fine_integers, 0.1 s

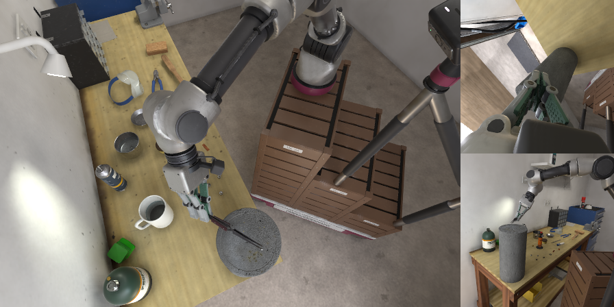R 427 630 1051, -34 44 -83, -17 -90 -41, 2. Camera 300 731 1611, 18 -43 -89, -93 -36 -2
42736,63005,105078,-26375,1286,5288,168

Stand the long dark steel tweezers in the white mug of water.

43039,61616,107619,-26383,1269,5292,31
